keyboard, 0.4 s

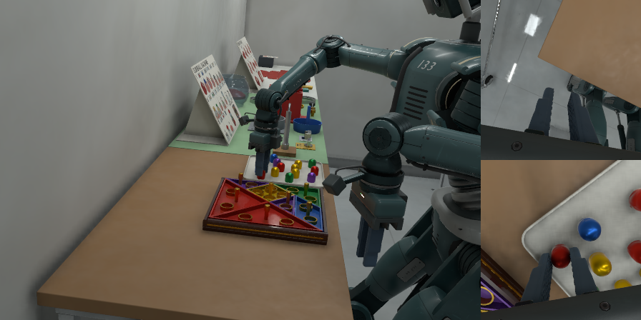R 100 487 1368, 0 100 0, 49 0 87, 24. L 241 395 731, 0 100 0, -13 0 99, 20. Base. Camera 517, 2 32 95, 100 -8 0

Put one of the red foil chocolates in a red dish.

R> a10 r61 s28 x3
